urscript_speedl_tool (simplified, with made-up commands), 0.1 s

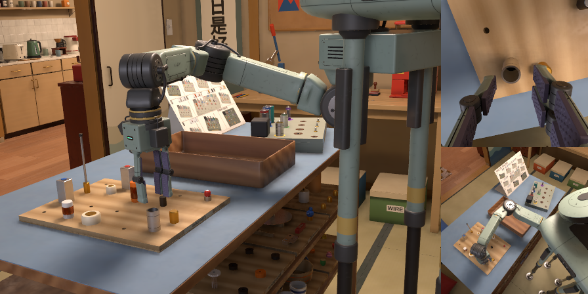R -154 339 976, 1 100 1, 69 -1 72, 42. Base. Camera 439, -1 25 97, 100 4 0

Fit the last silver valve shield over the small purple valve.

speedl(in_tool([0.001, -0.009, 0.035, 0.00, 0.00, 0.00]), a=5)
rq_move(165)
set_base([0.000, 0.000, 0.00])
